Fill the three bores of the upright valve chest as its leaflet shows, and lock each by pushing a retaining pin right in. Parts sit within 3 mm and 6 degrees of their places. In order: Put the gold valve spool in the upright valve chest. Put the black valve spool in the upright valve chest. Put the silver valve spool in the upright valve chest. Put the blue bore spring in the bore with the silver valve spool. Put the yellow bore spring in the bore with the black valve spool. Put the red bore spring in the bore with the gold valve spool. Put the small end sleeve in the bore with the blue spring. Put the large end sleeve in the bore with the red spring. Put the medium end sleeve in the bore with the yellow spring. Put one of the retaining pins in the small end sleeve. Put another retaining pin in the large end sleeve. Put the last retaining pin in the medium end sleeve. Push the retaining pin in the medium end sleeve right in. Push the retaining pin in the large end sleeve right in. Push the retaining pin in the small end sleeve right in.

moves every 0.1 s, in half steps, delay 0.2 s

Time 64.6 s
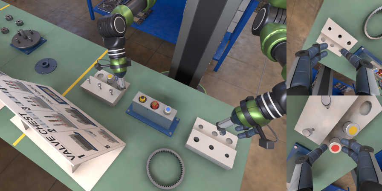C558 R485646361499600503473497596032t500475645i512524647m488524646e523585452 L574620298503600499400503499033t500525646i512476647m488476647e614582380

Ri500495500m500495500
Rt500501500i500499500m500499500
R502496501t500504499i500497499m500497499
R502476501t500506498i500496498m500496498
R505452498t500507498i500494498m500495498
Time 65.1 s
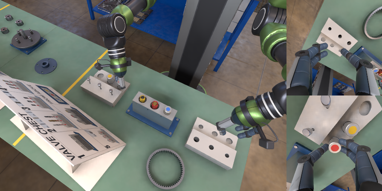C558 R485646361499600503473497596025t500478646i512520647m488521647e523585452 L574620298503600499400503499033t500525646i512476647m488476647e614582380

R515422485
R530404470i500495499
R552400448
R571408430
